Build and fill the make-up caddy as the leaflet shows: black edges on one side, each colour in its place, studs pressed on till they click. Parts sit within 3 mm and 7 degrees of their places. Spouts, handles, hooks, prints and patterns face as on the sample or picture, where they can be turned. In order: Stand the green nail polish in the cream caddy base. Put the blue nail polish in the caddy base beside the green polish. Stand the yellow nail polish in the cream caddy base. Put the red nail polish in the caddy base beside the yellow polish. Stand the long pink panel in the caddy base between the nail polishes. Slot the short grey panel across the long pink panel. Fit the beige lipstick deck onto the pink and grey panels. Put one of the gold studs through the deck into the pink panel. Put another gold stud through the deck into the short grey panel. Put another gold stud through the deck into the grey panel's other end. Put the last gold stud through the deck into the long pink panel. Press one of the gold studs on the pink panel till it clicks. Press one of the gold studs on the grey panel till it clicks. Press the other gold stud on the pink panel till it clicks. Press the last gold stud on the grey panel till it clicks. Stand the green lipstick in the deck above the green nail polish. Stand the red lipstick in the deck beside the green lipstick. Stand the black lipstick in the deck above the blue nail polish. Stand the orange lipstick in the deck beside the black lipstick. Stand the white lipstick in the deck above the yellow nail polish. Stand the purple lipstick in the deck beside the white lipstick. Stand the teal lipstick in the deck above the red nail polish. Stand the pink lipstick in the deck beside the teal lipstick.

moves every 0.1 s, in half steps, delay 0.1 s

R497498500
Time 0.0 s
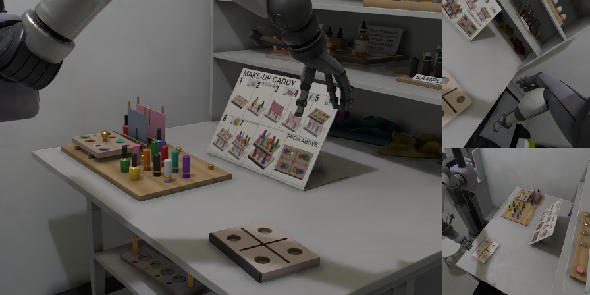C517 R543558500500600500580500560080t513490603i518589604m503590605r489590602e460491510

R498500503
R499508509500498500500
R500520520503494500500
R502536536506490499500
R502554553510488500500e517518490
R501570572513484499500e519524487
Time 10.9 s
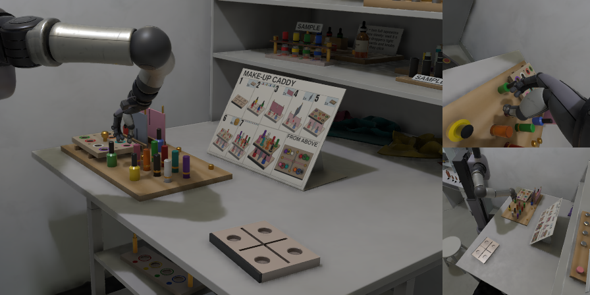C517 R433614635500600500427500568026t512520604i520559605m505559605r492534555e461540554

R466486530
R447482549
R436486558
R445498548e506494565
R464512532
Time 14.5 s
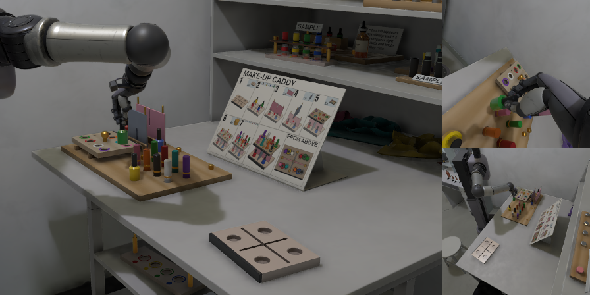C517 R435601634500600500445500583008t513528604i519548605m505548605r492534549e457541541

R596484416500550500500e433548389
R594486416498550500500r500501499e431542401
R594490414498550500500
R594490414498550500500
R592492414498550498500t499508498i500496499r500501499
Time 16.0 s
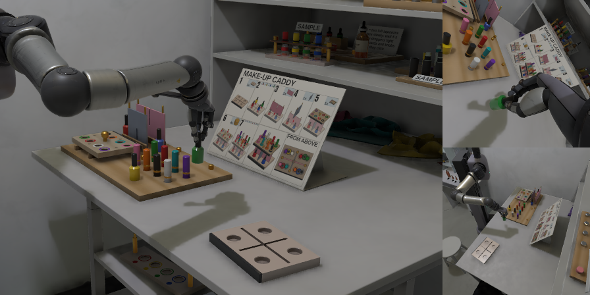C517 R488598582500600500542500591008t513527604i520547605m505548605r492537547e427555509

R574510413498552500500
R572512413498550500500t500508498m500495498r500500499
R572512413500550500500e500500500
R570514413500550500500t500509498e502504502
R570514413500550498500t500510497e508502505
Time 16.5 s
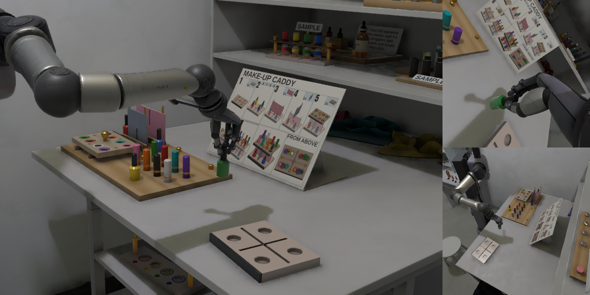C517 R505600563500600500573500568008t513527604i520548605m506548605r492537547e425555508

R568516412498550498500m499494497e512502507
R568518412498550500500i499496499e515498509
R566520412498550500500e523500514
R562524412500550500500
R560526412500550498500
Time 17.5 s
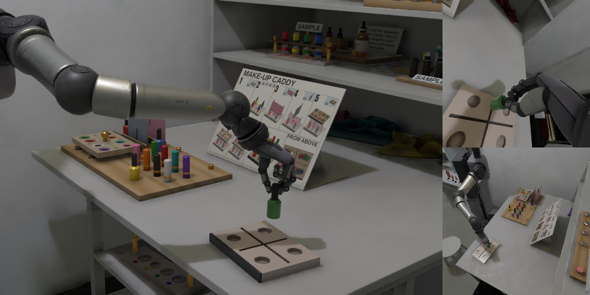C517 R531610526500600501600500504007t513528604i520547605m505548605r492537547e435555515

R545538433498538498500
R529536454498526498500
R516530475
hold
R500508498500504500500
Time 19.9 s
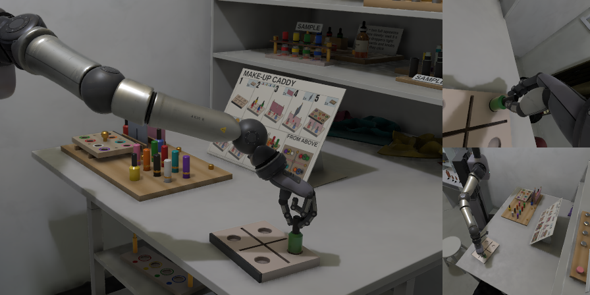C517 R538621515502600499598498482007t513528604i520547605m505548605r492537547e442557523

R498512502
hold
R496504502
hold
hold
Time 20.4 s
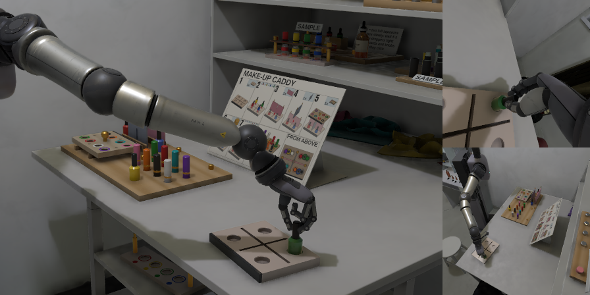C517 R538623515502600499598498482007t513528604i520547605m505548605r492537547e443557524

hold
Rt500507498i499498499m500495498
R498496502t500502500i500499500m500499500
Rt500499500i500501500m500501500
Rt500498500i500502500m500502500
Rt500497500i500504500m500504500
Rt500496500i500506500m500505500
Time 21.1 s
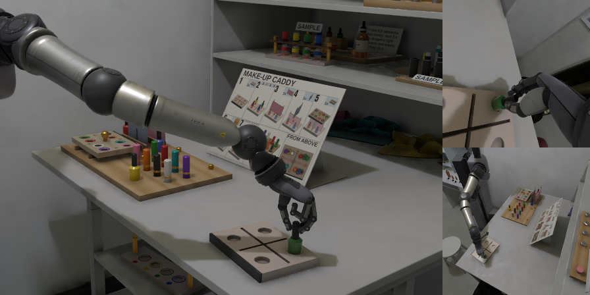C517 R538623515502600499598498482011t513526604i520549605m505550605r492537547e443557523

Rt500496500i500507500m500506500r500499504
Rt500498500i500505500
Rr500499504
R498488502r500499504
R498468502r500499504
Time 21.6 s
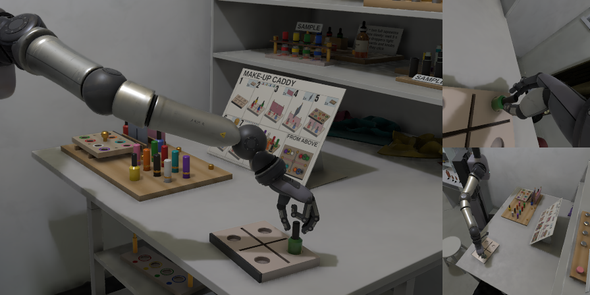C517 R538623515502600499598498482021t512522604i520556605m505556605r492535551e443557523

R491452511t500498500i500502500m501502500r500499504
R484442529500498500500e474480468
R470440556e465484462
R454442587500496500500m500501500e461490459
R443446608498494500500
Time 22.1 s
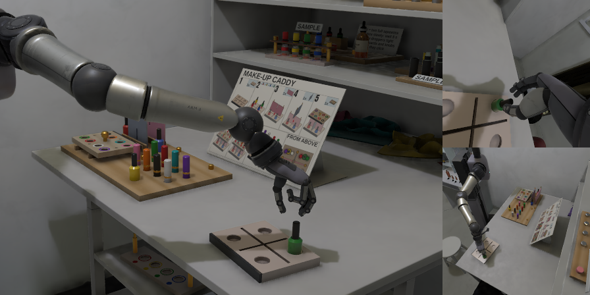C517 R535613522502600500599498483025t512520604i520558605m506558605r492534555e437554517

R436452622498494500500
R433456628500494500500
R433460630500494500500
R431462630500492500500
R431466630500492500500
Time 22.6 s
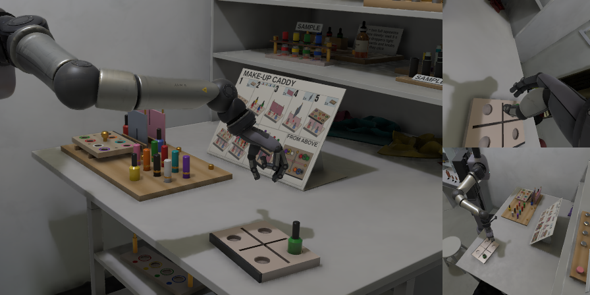C517 R522605547502600499599498487025t512520604i520558605m505559605r492534555e432552512

R431468632502492502500
R431472632502492502500
R431474632
R431478632500494500500
R431478632500494500500
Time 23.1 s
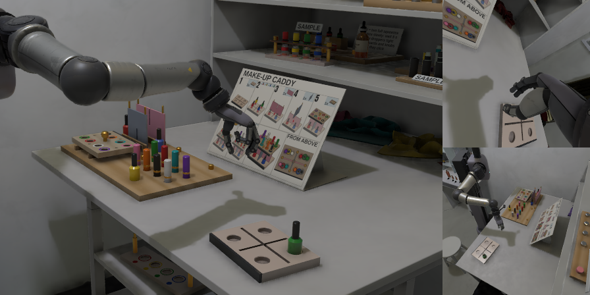C517 R508599573502600500600498492025t512520604i520558605m505559605r492534555e437550515

R431480632500492500500
R429480632500492502500
R431482632500492502500
R431486632500492502500
R429490632
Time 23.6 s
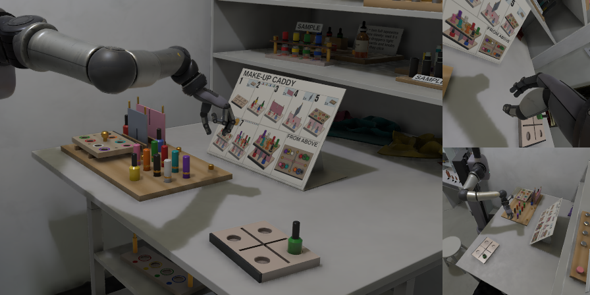C517 R494596600501600499600499497025t512520604i520558605m505559605r492534555e449546528

R429494632500494500500
R429496632500492500500
R429496632
R429498632500492500500
R429500632
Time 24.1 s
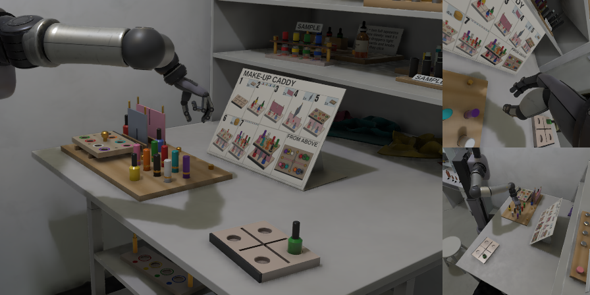C517 R481595626501600499600499502025t512520604i520558605m505559605r492534555e460538551

R429502632502492502500
R429506632502492502500
R429508634502492500500
R429512632500494500500e480490643
R429512632500494500500e471500636
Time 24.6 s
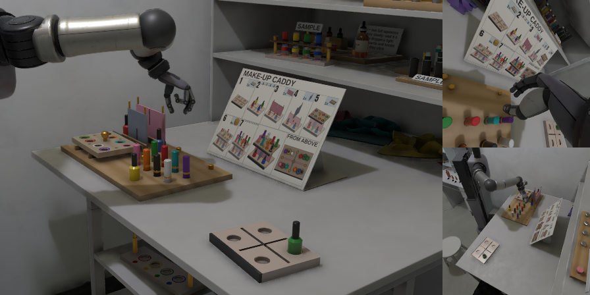C517 R467596653501600500600499507025t512520604i520558605m505559605r492534555e461532581

R429518630500492500500e461512632
R429524630502492500500
R436540616
R447562597502494500500
R461574568
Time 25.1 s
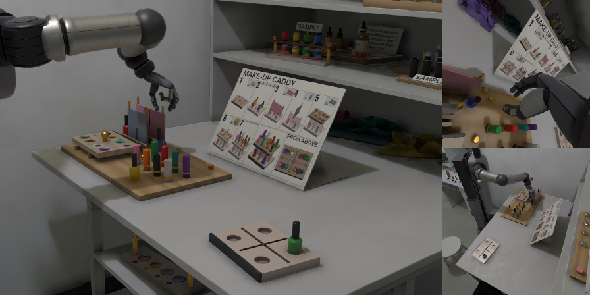C517 R454603678500600500599500511025t512520604i520558605m505559605r492534555e451536606

R475574538
R487556517
R494534506
hold
hold
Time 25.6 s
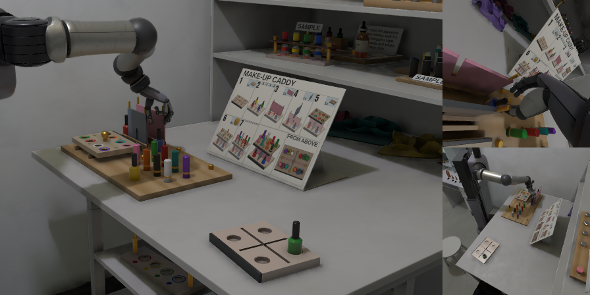C517 R451614683500600500599500512025t512520604i520558605m505559605r492534555e447541612

hold
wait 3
R500498498
R500498496
hold
hold
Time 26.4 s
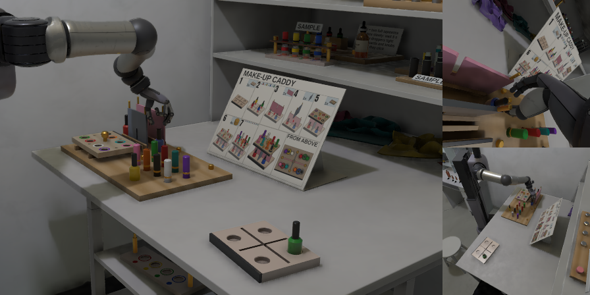C517 R452614683500600500599500512025t512520604i520558605m505559605r492534555e447541612

hold
hold
R494514500e498514502
R494528500m500499500e496524506
R494538500t501505499i500498499m500497499
R496538500t500503500i500497500m500496500
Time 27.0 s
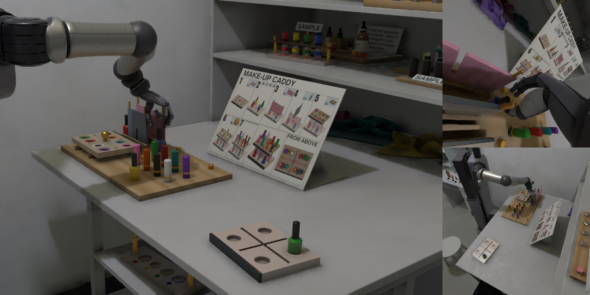C517 R451618683500600500599500512024t512521604i520558605m505558605r492534555e447544612

R496528500t500504500i500496500m500495500
R496518500t500503500m500496500
Rt500503500i500496500m500495500
Rt500503500i500496500m500495500
R498500500t500503500i500496500m500495500
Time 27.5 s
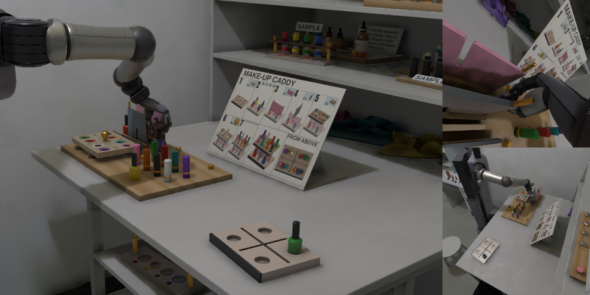C517 R451622683500600500599500512013t513526604i520553605m505551605r492534555e446546613

Rt500503500i500495500m500495500
Rt500499500i500495500m500499500
Rt500501500i499500500m500499500
Rt500506498i499499499m500498498
Rt501511497i499498499m500496498r500500498
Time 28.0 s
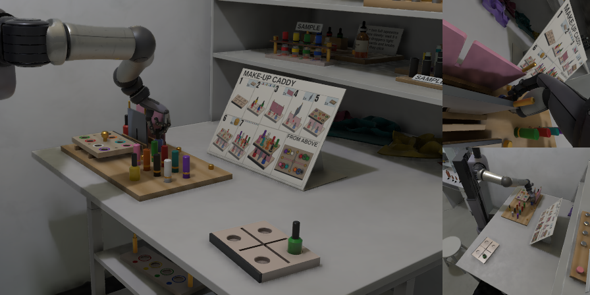C517 R451622683500600500599500512010t513526604i520550605m506548605r492534555e446546613

R498486500t501508498
R498464500r500500498
R498430500i499495498r500500498
R498394498t500507498r500500498e515450483
R498370494r500500498e520440471
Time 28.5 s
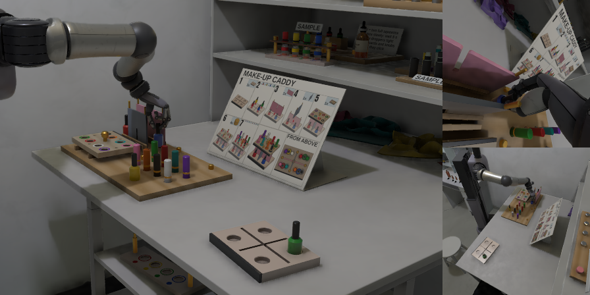C517 R451616683500600500599500512008t513528604i520550605m506548605r492534552e447543613

R503358486500502500500i499496499r500500498e520436467
R510368467500506500500r500500498e523436457
R520388441500512500500t500509497m499496498r500500498e530444440
R532418410498518500500t500510497i499495498m499495498r500501498e540462418
R542448385498522500500r500501498e545480401
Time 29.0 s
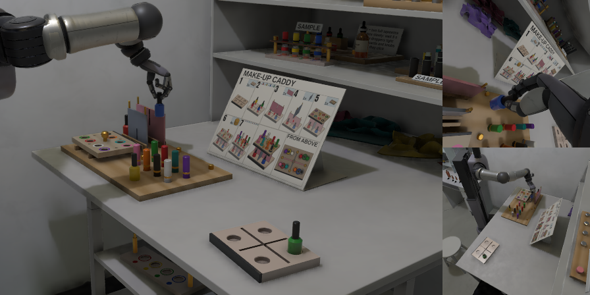C517 R454589675500600500600500507008t513528604i520550605m505548605r492534549e453529602

R549472369500524500500
R551484363500526500500r500501498
R552490359500526500500
R550494359498526500500
R550498359498528500500
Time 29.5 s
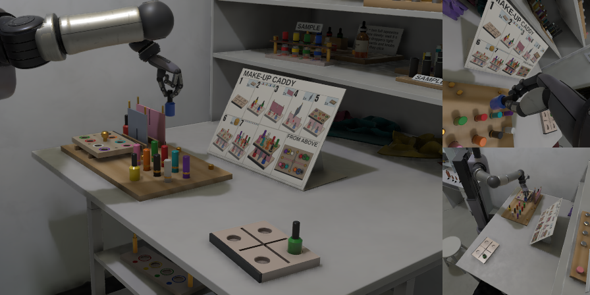C517 R464585650500600501600500491007t513528604i520550605m505547605r492536547e460528583

R552502359498528500500
R552504359500528500500
R552506359500526502500
R551508361500526500500
R551510361498526500500
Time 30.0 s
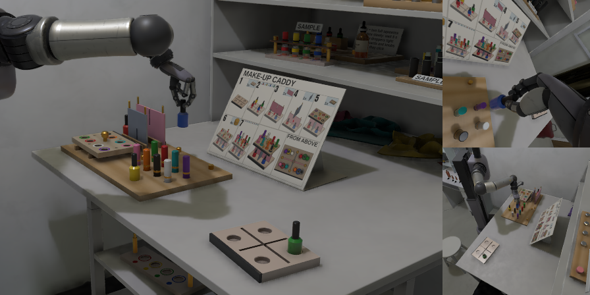C517 R476586619500600501596500471007t513528604i520550605m505547605r492536547e459536550

R551512361498528500500
R551514361498528500500e444558386
R551518361498528500500e437552396
R553520361498526500500e432544405
R553522361498526500500e431536417
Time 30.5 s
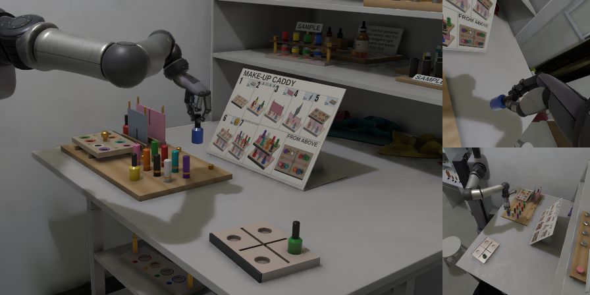C517 R487589591500600500589501453007t513528604i520550605m505547605r492536547e448547528

R553526361500526498500
R551528361500528498500
R551528361500528498500
R551530363498526500500
R553532363498526500500
